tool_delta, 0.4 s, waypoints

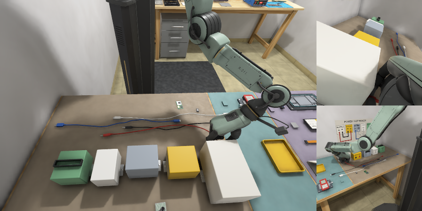R 252 540 253, -1 97 -24, -100 0 4, 0, tips 19 43 128, 25 66 131, 8 54 76, -14 51 67. Base. Camera 564, 2 76 65, 100 -3 0

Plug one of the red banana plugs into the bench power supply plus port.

R498501500500500500501t507520489i504480487m500500500r500500500 B501500500
